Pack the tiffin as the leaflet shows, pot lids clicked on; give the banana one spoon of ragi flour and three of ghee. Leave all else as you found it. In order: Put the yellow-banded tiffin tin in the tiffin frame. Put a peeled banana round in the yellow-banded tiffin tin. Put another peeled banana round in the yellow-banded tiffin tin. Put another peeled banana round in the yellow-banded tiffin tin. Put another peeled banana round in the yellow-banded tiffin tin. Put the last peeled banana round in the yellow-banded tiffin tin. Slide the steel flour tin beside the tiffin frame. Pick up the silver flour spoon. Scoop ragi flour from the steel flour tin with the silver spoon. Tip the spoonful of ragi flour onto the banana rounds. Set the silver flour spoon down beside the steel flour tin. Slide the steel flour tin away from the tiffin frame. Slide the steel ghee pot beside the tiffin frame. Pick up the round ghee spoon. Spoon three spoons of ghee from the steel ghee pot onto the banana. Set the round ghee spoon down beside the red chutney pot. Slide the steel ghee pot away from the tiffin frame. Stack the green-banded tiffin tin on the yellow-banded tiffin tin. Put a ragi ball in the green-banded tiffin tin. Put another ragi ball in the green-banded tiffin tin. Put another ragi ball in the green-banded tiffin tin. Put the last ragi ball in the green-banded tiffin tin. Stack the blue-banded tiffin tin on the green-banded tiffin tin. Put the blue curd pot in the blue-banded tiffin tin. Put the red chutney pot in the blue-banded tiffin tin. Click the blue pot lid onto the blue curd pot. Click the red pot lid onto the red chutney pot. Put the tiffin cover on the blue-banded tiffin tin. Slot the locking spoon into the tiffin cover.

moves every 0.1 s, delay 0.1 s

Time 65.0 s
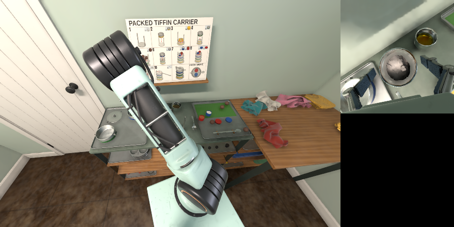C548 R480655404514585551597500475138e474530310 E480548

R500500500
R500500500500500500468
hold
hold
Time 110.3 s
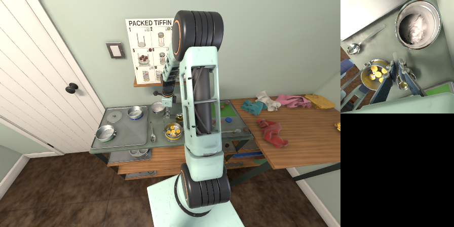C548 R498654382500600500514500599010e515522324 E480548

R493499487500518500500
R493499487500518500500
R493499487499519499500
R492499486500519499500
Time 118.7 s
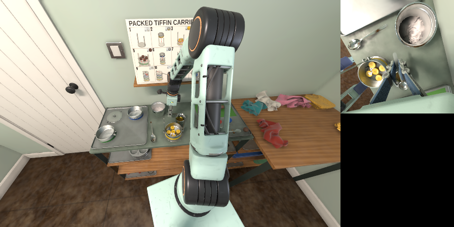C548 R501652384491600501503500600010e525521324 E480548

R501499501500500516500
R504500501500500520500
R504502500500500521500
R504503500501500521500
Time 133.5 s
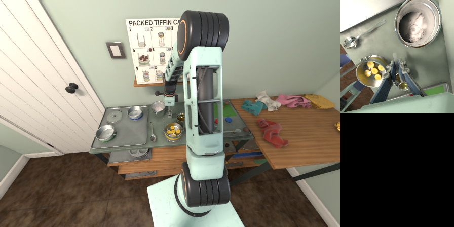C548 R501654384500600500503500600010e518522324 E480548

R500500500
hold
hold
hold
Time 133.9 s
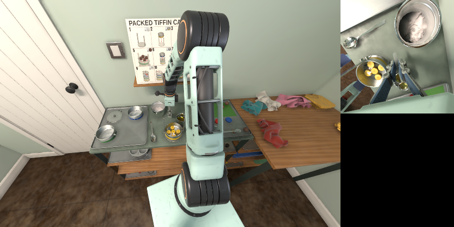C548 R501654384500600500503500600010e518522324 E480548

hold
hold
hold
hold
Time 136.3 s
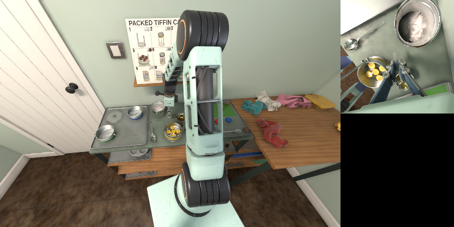C548 R500654383500600500509500600010e517522324 E480548

R491499487500517500500
R490499487500519500500
R490499487500519500500
R491499487499519500500
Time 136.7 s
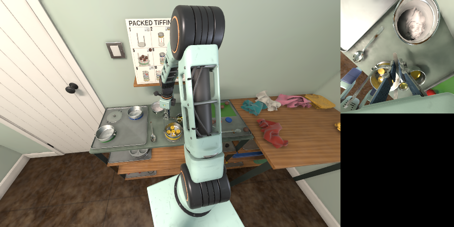C548 R496653378500600500535500594010e514520321 E480548

R491499487500518499500
R491500488503517498500
R492501489506515495500
R495501493510510492500
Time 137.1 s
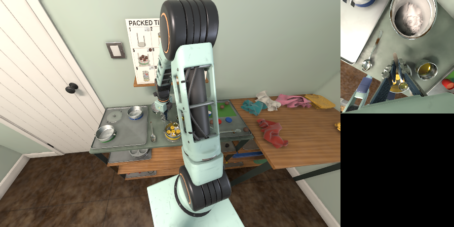C548 R493653372502600503559496581010e509518316 E480548

R497502497513504489500
R498503499515501488500
R499503499515500487500
R499503499515500487500
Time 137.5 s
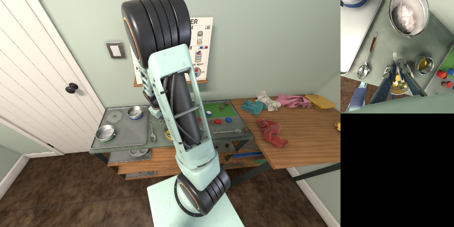C548 R491655371518596521561472574010e495516308 E480548

R498503500516500487500
R498502500516499487500e434527459
R498502499515499487500
R498501499516500487500
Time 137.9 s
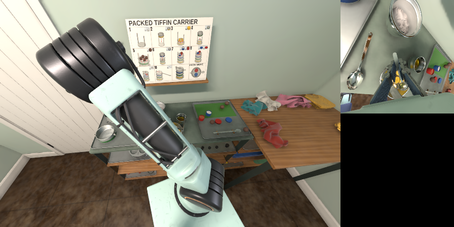C548 R491656370534584541554446565010e472523294 E480548

R499501499516500487500
R498500499515499487500
R499500498515500487500
R499500498515500488500
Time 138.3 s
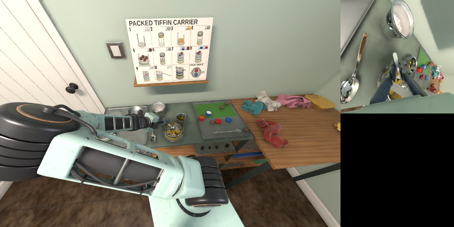C548 R491656370548565558541424551010e448543273 E480548

R499500498515500488500
R499500499512500490500
R499500499509499493500
R500500499505500496500
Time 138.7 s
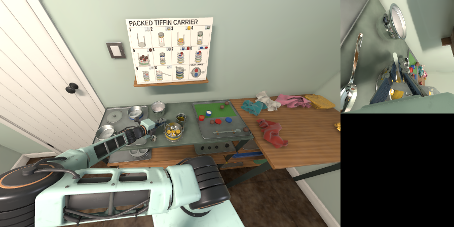C548 R490656369557544569528410534010e438566257 E480548

hold
hold
hold
hold
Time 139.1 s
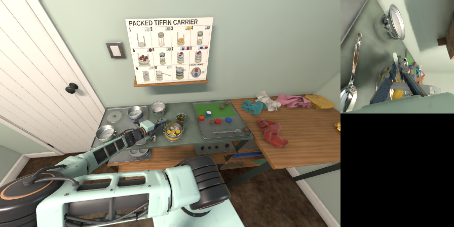C548 R490656369558540570526409531010e437571254 E480548

hold
hold
hold
hold
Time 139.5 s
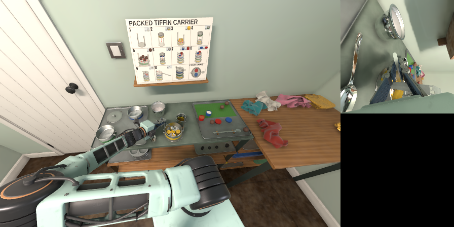C548 R490656369558541570526409531010e437571254 E480548

hold
hold
hold
hold
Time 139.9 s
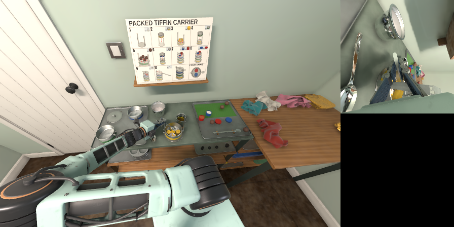C548 R490656369558541570526409531010e437571254 E480548

hold
hold
hold
hold
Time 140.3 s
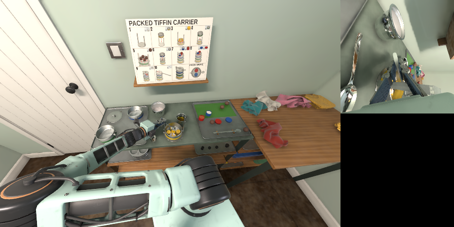C548 R490656369558541570526409531010e437571254 E480548

hold
hold
hold
hold
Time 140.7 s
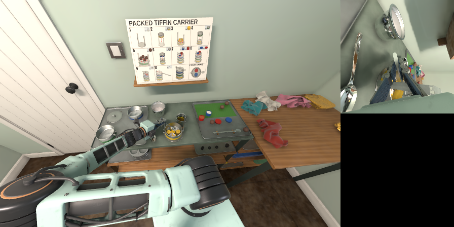C548 R490656369558541570526409531010e437571254 E480548

hold
hold
hold
hold
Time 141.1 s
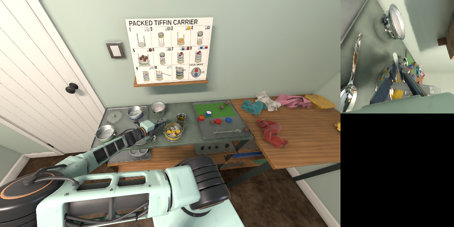C548 R490656369558541570526409531010e437571254 E480548

hold
hold
hold
hold
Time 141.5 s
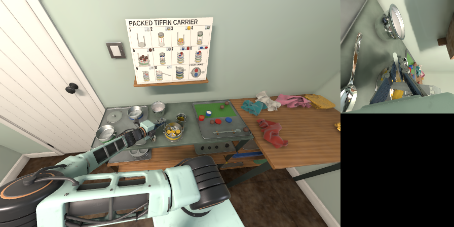C548 R490656369558541570526409531010e437571254 E480548

hold
hold
hold
hold
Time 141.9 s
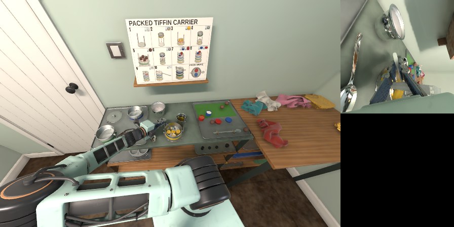C548 R490656369558541570526409531010e437571254 E480548

hold
hold
hold
hold
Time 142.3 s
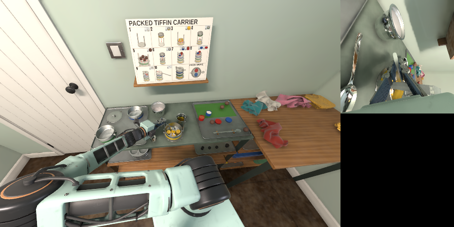C548 R490656369558541570526409531010e437571254 E480548

hold
hold
hold
hold
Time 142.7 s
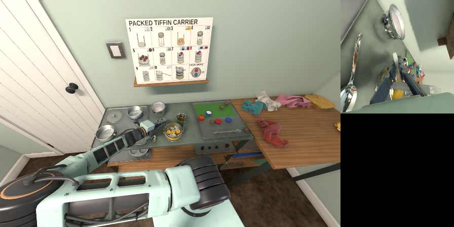C548 R490656369558541570526409531010e437571254 E480548

R500500501495500504500
R501500502491500508500
R502500504488501510500
R501500507486502511500
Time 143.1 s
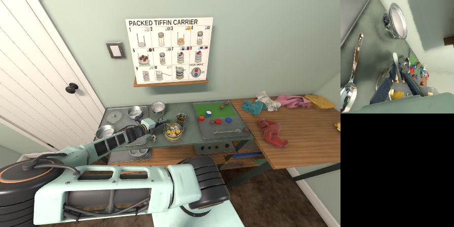C548 R490656370555551566533414539010e438563258 E480548

R500497515486505512500
R501494524488508512500
R507491528490511511500
R514491527491512511500
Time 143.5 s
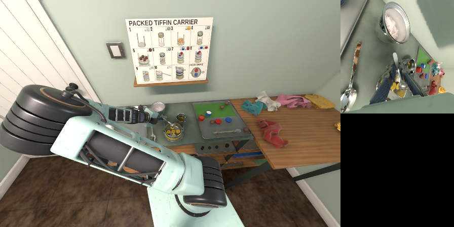C548 R492654378550573548553431550010e455537288 E480548

R522492523492513512500
R530495517493513512500
R537497510494513513500
R542498505495513513500
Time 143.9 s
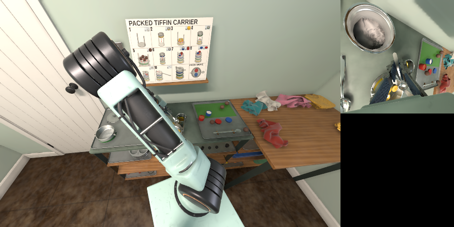C548 R502652386544584532571445545010e470529303 E480548

R545499503494513513500
R545499502494513512500
R545499503494513512500
R546499502494514513500
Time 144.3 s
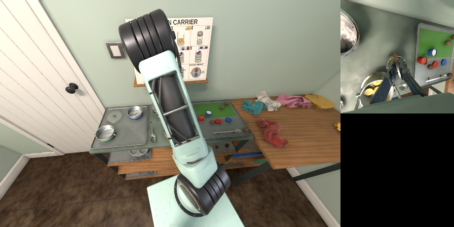C548 R520651387533593517587464533010e491522315 E480548

R546501502495514513500
R542504502495513513500
R535513502496513513500
R528523501497513513500
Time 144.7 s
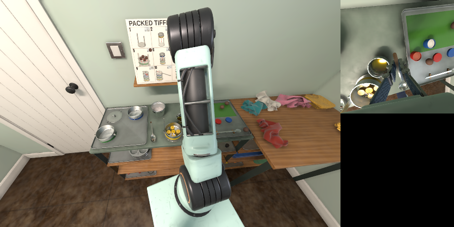C548 R539652388516599504597484516010e512522323 E480548

R516533500498512511500
R505537500499509509500
R500531500500505505500
R500519500501502502514
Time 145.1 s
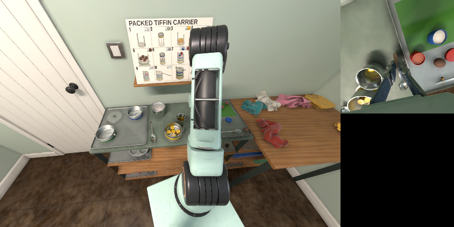C548 R545666388501600499600499500010e525530333 E480548

R500508500501501500511
R500502500500500500500
hold
hold
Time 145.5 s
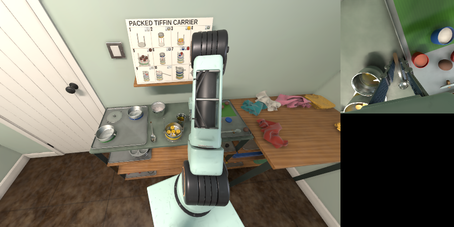C548 R545670388500600500600500499021e527532336 E480548

hold
hold
R500492500
R499481500500500500504
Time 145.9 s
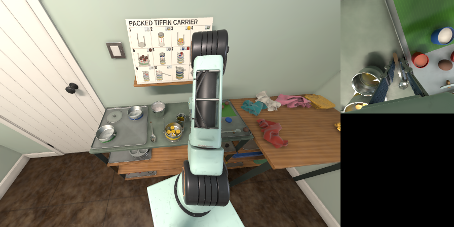C548 R545669388500600500600500500021e527532335 E480548

R497467501501502500500
R494461501502504499517
R486469503505509498500
R477482505507513497521
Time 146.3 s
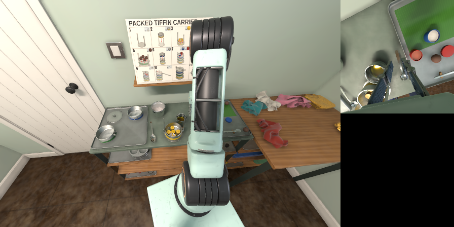C548 R543655389501600503600499495036e525525328 E480548

R474490506508514497500
R473493506509515497521
R474495505509515496500
R474495505509515496520
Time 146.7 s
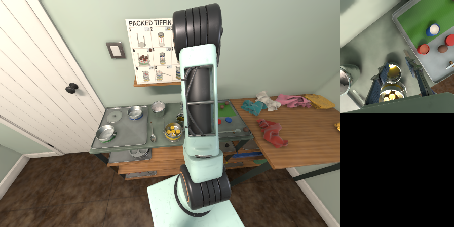C548 R532651391507599515596497472063e514520321 E480548

R475496504509515496500
R478496502508515496516
R480498500508515496500
R481498497509515495511
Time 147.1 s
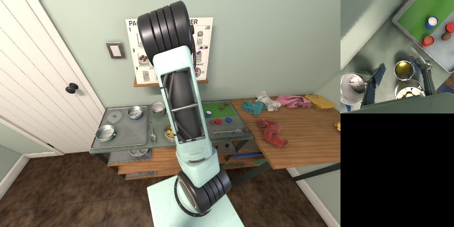C548 R521649393518595525587496451087e499520316 E480548

R484500494508515495500
R486500492508515495507
R490502489508515494500
R492503486507515493500
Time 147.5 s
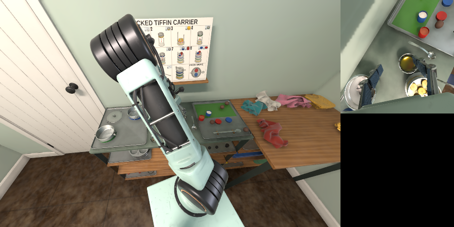C548 R515649390531590531573498432099e481524308 E480548

R495504483507515493500
R498505481507514494500
R499505482505512494500
R500504486504509495503
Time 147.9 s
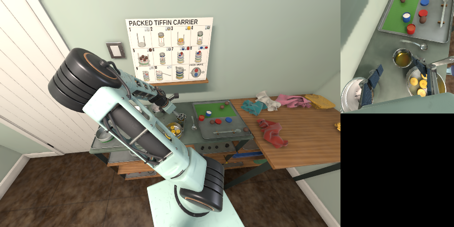C548 R513651382546583531556500417099e462534299 E480548

R501503493502505497503
R501501497500502499500
hold
hold
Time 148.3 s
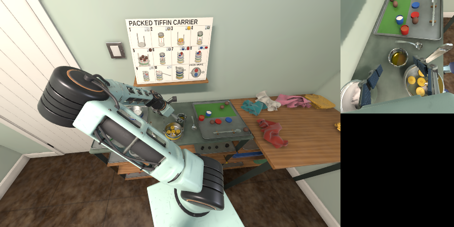C548 R513651379551581530550500414102e455540294 E480548

hold
hold
R506507502500502500500
R512514505500503500500
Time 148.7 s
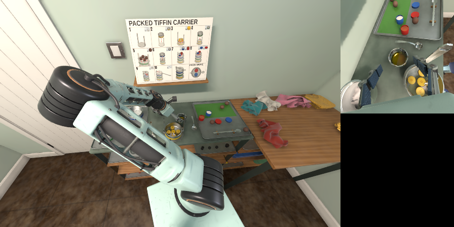C548 R514652380551581530550500414102e455540294 E480548

R514519506500503500500
R515519506500503500500
R512517506
R509513505
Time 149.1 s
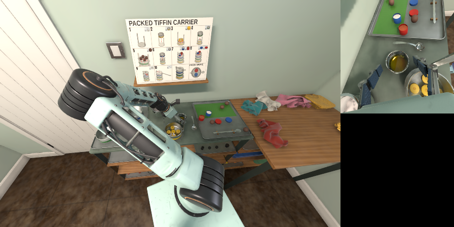C548 R520659382553581527546500411102e455545302 E480548

R504507502500500501500
hold
hold
R500500500500500500466
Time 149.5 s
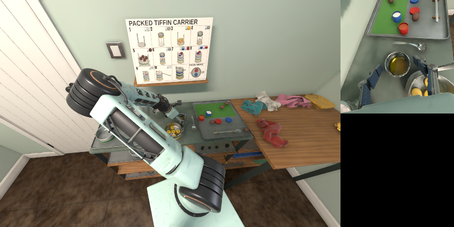C548 R521662383552581527546500411102e455547306 E480548

hold
hold
hold
hold
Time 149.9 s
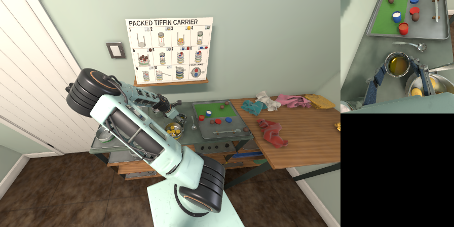C548 R521662383552581527546500411075e456547306 E480548

hold
R500499501
R499496506500497500490
R497492513500494500500
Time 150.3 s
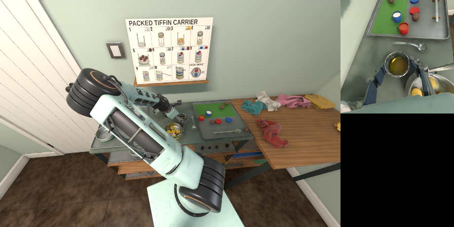C548 R521662383552581527546500411075e456547306 E480548

R495493521500491500500
R494497527500488500500
R493500529500487500500
R493499530501486500500
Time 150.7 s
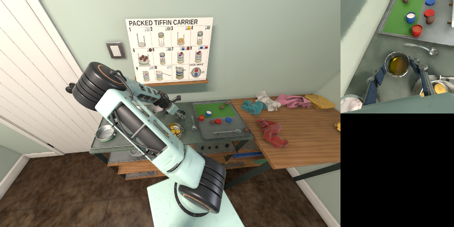C548 R519660393548581534559499419074e459544309 E480548

R493499529501486500500
R493499530500486501500
R493500529500487501500
R493500528501487500500
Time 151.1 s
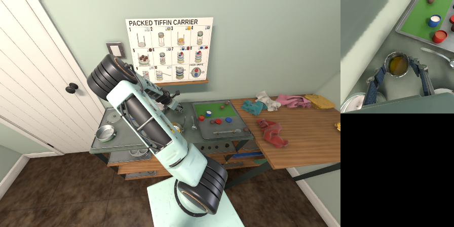C548 R516660406539581544575500433074e465543316 E480548

R495504521501490500500
R497508512500495501500
R499506505
R500501501500499500500
